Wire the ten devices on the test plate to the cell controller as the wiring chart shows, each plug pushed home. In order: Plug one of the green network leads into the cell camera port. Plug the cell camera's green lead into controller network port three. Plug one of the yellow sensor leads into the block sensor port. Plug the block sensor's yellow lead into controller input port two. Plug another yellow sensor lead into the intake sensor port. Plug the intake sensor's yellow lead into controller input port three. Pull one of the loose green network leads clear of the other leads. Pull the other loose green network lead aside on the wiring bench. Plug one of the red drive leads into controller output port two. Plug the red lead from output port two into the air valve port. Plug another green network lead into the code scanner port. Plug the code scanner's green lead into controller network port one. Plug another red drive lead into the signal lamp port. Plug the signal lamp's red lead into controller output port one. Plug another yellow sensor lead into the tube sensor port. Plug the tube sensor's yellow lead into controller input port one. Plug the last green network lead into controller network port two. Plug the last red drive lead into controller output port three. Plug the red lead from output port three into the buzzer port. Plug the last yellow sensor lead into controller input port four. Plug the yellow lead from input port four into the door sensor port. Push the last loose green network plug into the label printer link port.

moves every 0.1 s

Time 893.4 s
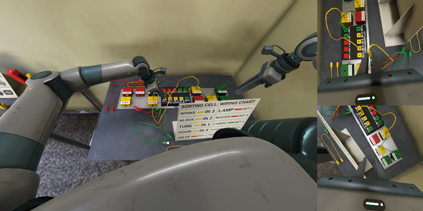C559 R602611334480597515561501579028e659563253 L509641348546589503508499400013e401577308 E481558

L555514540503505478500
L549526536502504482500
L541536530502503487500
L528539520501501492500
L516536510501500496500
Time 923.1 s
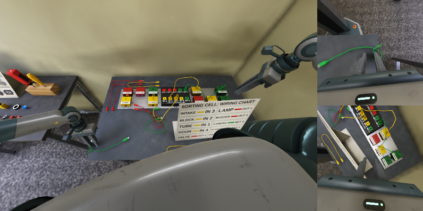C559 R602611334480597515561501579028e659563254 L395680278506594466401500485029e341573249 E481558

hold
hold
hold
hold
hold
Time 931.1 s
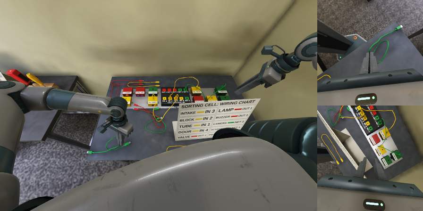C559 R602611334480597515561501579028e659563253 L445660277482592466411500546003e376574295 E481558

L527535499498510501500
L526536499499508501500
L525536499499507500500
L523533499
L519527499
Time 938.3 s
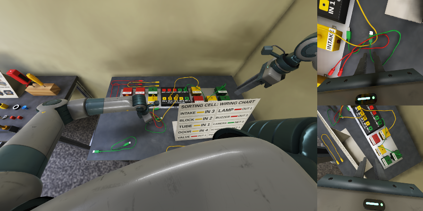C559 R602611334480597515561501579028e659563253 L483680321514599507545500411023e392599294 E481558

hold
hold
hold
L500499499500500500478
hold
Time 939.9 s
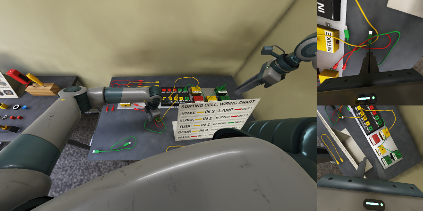C559 R602611334480597515561501579028e659563253 L482674321481598491543500410003e412592306 E481558

L499486498492501517500
L497487498493502515500
L490491495496502510500e518485509
L481495492e499481507
L474497491e483483503
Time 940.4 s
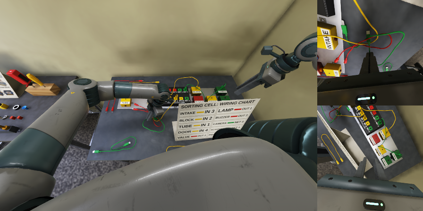C559 R601611334480597515561501579028e658563253 L478671319465592484541500409003e422587311 E481558

L471499489499501500500e476490499
L470499489
L471499489499501500500
L471499489
L471499489500501501500
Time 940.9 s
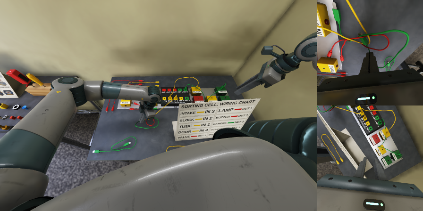C559 R602611334480597515561501579028e659563253 L466670315465592484540500408003e411583310 E481558

L472500489
L474499490
L482499493499501500500
hold
L497500498
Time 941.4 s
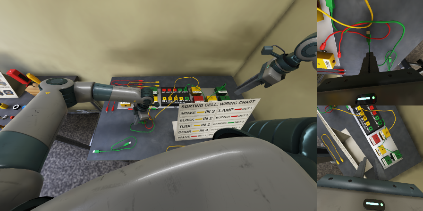C559 R602611334480597515561501579028e659563253 L458670313464592484539499408003e403582307 E481558

hold
hold
hold
L500499499501500500500
hold
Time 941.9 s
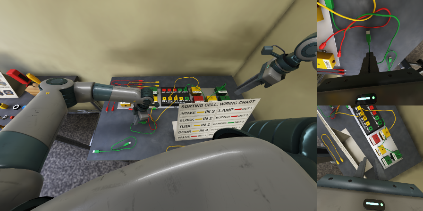C559 R602611334480597515561501579028e659563253 L458671313464592485539500408003e403582307 E481558

hold
hold
L499499499
hold
hold
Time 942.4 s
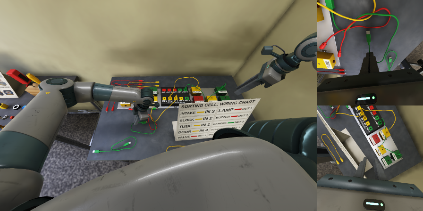C559 R602611334480597515561501579028e659563253 L458670313464592485539500408003e403582307 E481558

L499499499
hold
hold
hold
L498505499502500494500
L496510498505500488500
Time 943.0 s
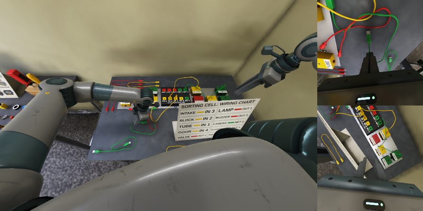C559 R602611334480597515561501579028e659563253 L458671313465593485539500408003e402582307 E481558

L495514497507500484500
L495515497507500482500
L496515497507500482500
L496514497507500482500
L496514497508500482500
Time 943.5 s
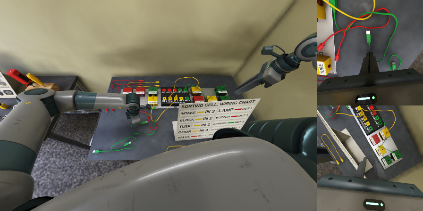C559 R602611334480597515561501579028e659563253 L457677312489599495539499408003e385586296 E481558

L496513498508500483525
L497509498506500488500
hold
hold
L500497499
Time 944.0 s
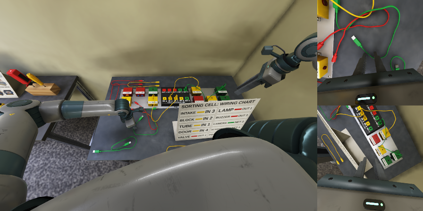C559 R602611334480597515561501579028e659563254 L456681312505600502539500408028e375590287 E481558

L499484499
L498468499
L498451499499503502500e498467513
L497442500498506505500e503457520
L497438503497511509500
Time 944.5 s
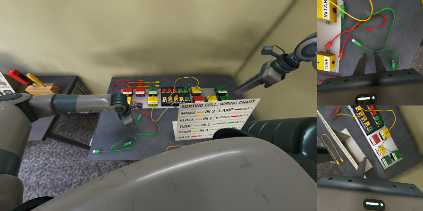C559 R602611334480597515561500579028e659563254 L455667312503600502536500407028e373581290 E481558

L496440507496514512500
L494445516496517513500
L490452525496517514500
L487469537497518514500
L485488546498517515500
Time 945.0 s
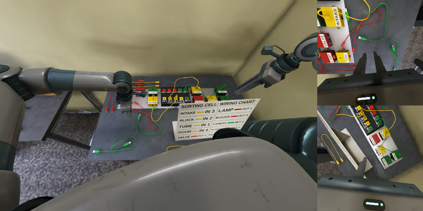C559 R602611334480597515561501579028e659563253 L452646320485599498514500401028e382561301 E481558

L484508549499518515500
L485521549500517515500
L486533543501518515500
L489541535502517514500
L492544526502514511500
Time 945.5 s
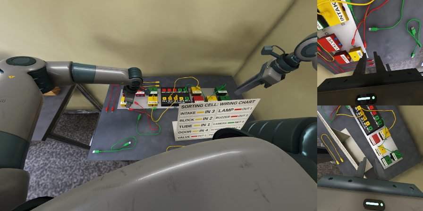C559 R602611334480597515561501579028e659563253 L446655340464593503488499401028e396562309 E481558

L494541518502509507500
L496528510502505503500
hold
L499505500
hold
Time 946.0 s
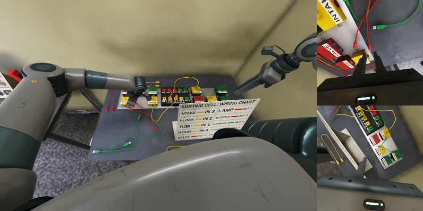C559 R602611334480597515561501579028e659563253 L445666345459591508480499402028e401568310 E481558

hold
L500499499
hold
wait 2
L498503499502500504492
L497507500503500508500
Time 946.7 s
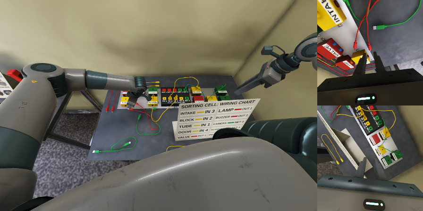C559 R602611334480597515561501579028e659563253 L445666345458590509480500402020e402569310 E481558

L497512499503500513500
L496513499503500516500
L497514499504500518500
L497514499504500519500
L498514499504500518500
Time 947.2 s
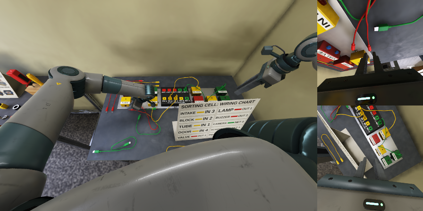C559 R602611334480597515561501579028e659563253 L443672345439578512480500402020e416575313 E481558

L498513499504500516500
L499514499503500511500
L500514499502500506500
L500511499
hold
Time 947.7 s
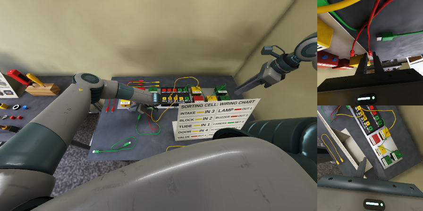C559 R602611334480597515561501579028e659563253 L443678345427567515480500402020e427583313 E481558

hold
hold
L499499499500500500480
hold
hold
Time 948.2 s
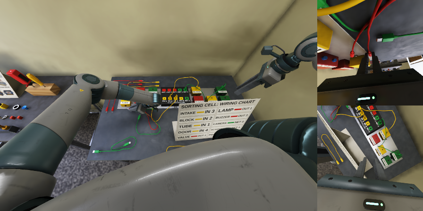C559 R602611334480597515561501579028e659563253 L443679345427567515480500402013e427583313 E481558

hold
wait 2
L501484499500499499500
L503469500500498498500
L504456501499494493500
L505453502498489488500
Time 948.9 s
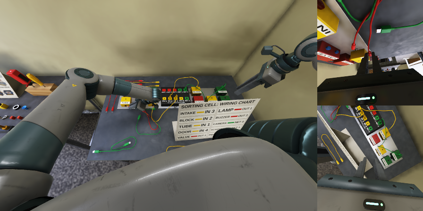C559 R602611334480597515561501579028e659563253 L444669346430570512484501401013e424577314 E481558

L506454503498485485500
L509458504499484483500
L512463506500484483500
L516465507500484483500
L520468510501484483500
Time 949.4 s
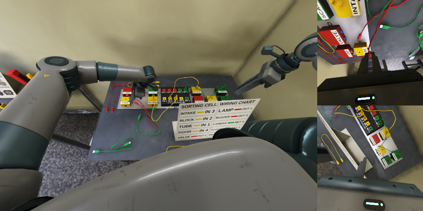C559 R602611334480597515561501579028e659563253 L449652348449586497508501400013e413565314 E481558

L524471511502484482500
L526476513503484482500
L528479514504484483500
L530483515505484483500
L532487516506484483500
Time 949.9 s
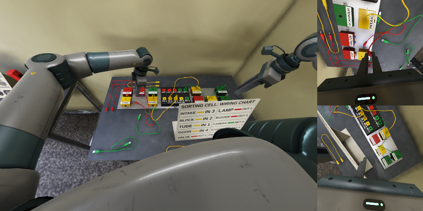C559 R602611334480597515561501579028e659563253 L461643355473596492531500405013e409562314 E481558

L533490516506484483500
L534493516507485484500
L534495516508485484500
L534497517509484484500
L534498517510484484500
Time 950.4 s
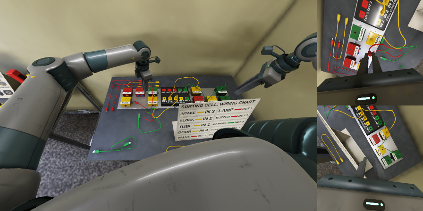C559 R602611334480597515561501579028e659563253 L476641362498600499553500415013e409565313 E481558

L534498517510484485500
L534499516511484486500
L535499517512484486500
L535499517513485486500
L534500516513485487500
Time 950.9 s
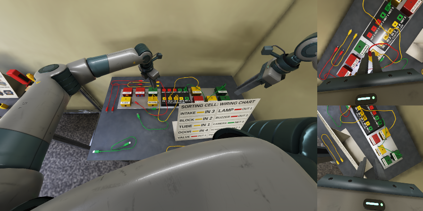C559 R602611334480597515561501579028e659563253 L491641370516597517571501430013e408571312 E481558

L534500516513484488500
L534501516514484488500
L535502516515484489500
L534504517515484490500
L534506516515485490500
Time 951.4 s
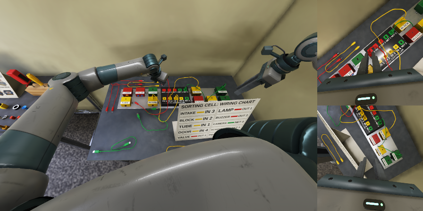C559 R602611334480597515561501579028e659563253 L506642378524588541586500449013e413579311 E481558

L533509516516485491500
L533517516516485492500
L532525516515485494500
L525532512511489496500
L516532507507494498500e525526492
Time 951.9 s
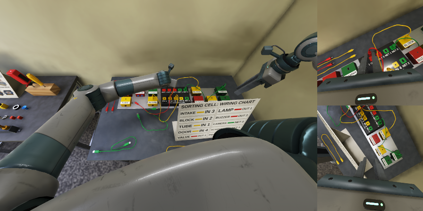C559 R602611334480597515561501579028e659563253 L519652385522576561594500467013e425593309 E481558

L507523502e513514495
L501512500
hold
hold
hold
hold
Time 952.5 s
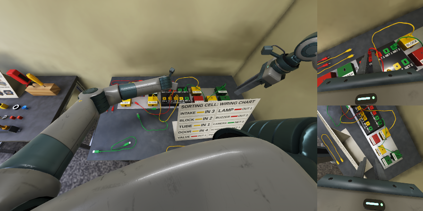C559 R602611334480597515561501579028e659563253 L520657385521575563595500468013e428597308 E481558

hold
hold
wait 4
L499503498
L497510497501500499500
L496515496
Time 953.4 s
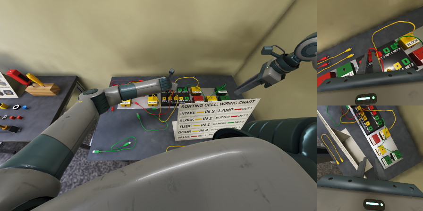C559 R601611334480597515561501579028e659563253 L519659385521574563595500468013e428597307 E481558

L496517497
L498516498
L499514499
L500512498
L500510498
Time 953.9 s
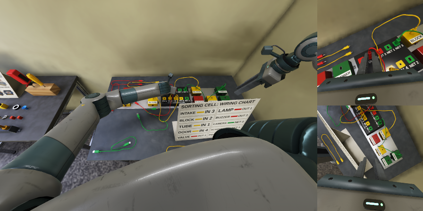C559 R602611334480597515561501579028e659563253 L519665385522574564595500468013e428602305 E481558

L499509498
L499510499
L499509499
L499509499
L499510499
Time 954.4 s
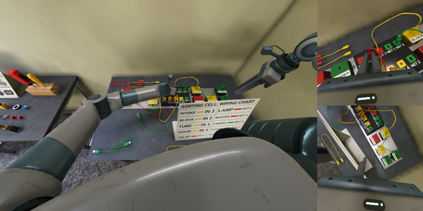C559 R602611334480597515561500579028e659563254 L519667386522573565595500468013e429604305 E481558

hold
hold
hold
hold
L499501498
L499498498499500500515
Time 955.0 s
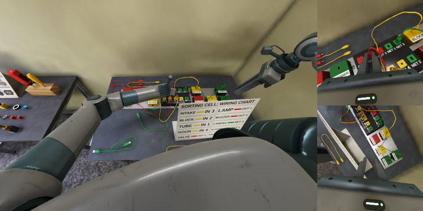C559 R602611334480597515561501579028e659563254 L519668385522573564595500468016e429604304 E481558

L499497498
hold
hold
L499495497
L497484493
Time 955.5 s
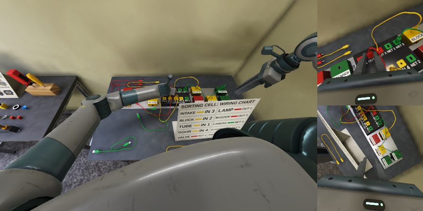C559 R602611334480597515561501579028e659563253 L519667384522574564595500467028e428604304 E481558

L495471487499501501500
L490459481498504502500
L486455478496508502500
L483461479493514503500e467463511
L482470483491518504500e469460511
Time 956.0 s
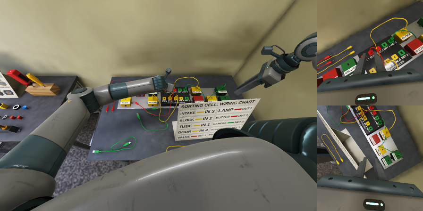C559 R601611334480597515561501579028e659563253 L514652377527577557591500458028e419595307 E481558

L480477486491520505500e472459510
L479482486491520506500
L477485486491521506500
L476487487491521507500
L474490488491521507500
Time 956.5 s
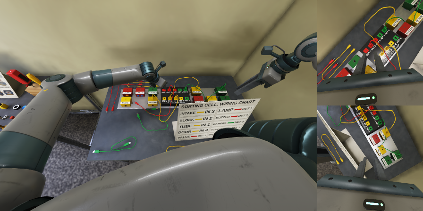C559 R602611334480597515561501579028e659563253 L505645372533586538574501433028e407580309 E481558

L473492489492521507500
L473494489492520508500
L472496489493520508500
L473497489494521509500
L472499490494521509500
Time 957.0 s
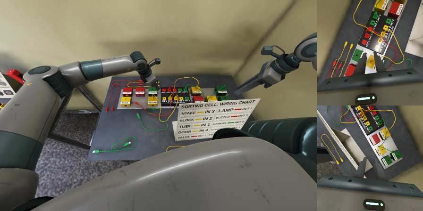C559 R602611334480597515561501579028e659563253 L494643368531593519550501413028e401571310 E481558

L472500491495521510500
L471502491495520510500
L472502491496520510500
L471503491497520510500
L472504491498520511500
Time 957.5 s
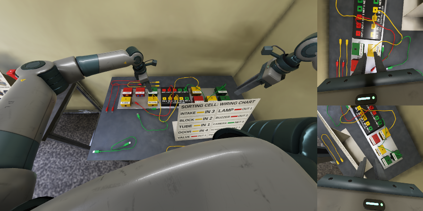C559 R602611334480597515561501579028e659563253 L482645364521598505522500402028e400566310 E481558

L471505492498520511500
L473505492499520511500
L473506492499521511500
L473508491500521511500
L473509492501520511500
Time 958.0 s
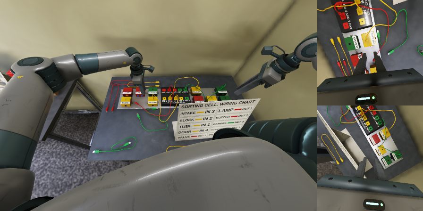C559 R602611334480597515561501579028e659563253 L470648361505600500491500400028e400563311 E481558

L473511492502520511500
L475512493502520511500
L476515493503520511500
L478517493503520510500
L480521493504520510500
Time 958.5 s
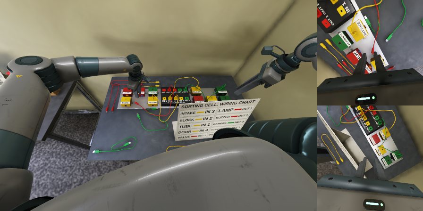C559 R602611334480597515561501579028e659563253 L460654359490599504462500407028e399562310 E481558

L482524494504520509500
L484529494504516508500
L487531495503511505500
L491523496502506503500
hold
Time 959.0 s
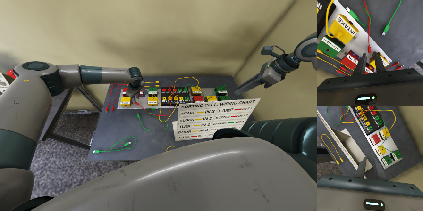C559 R602611334480597515561501579028e659563253 L455666357483598511445500416028e399567309 E481558

L498503499
hold
hold
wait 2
L499503500502500503496
L499507500505501507500
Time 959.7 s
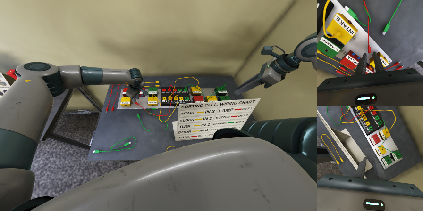C559 R602611334480597515561501579028e659563253 L454667358481597513445500417024e399567309 E481558

L499511501508502511500
L499513501509502513500
L498514501511502515500
L499515501511502515500
L499514500511502515500
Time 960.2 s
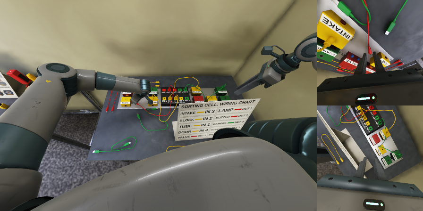C559 R602611334480597515561501579028e659563253 L454673358463589527442500418024e409570312 E481558

L499513500510502513500
L499514500507502509500
L499514499504501505500
L500511498
hold
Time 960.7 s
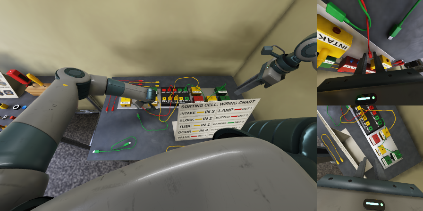C559 R602611334480597515561501579028e659563253 L454679359454582534441500419024e417576313 E481558

L500501499
hold
L500499499500500500476
hold
hold
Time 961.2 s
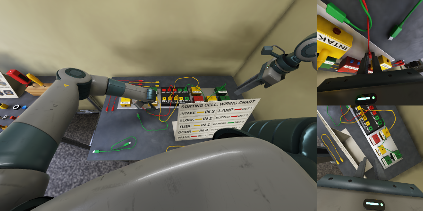C559 R602611334480597515561501579028e659563253 L454679359454582534441500419013e418576313 E481558

hold
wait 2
L499485500499499498500
L500472501498497496500
L499466502495493492500
L499470502492490489500
